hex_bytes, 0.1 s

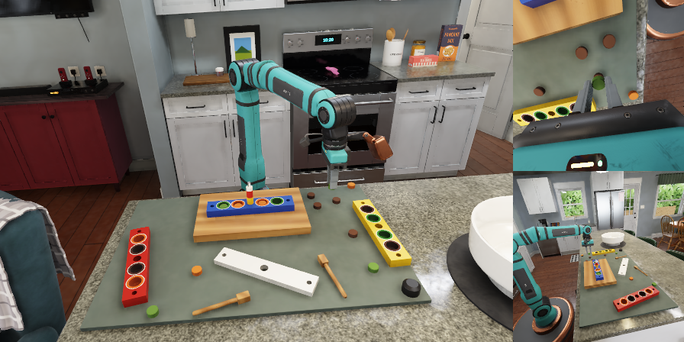R 204 526 867, 1 100 0, -5 0 100, 23. Base. Camera 610, -3 48 88, 100 5 0

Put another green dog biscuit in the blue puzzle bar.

92E7A87D4800800800CBE800800800
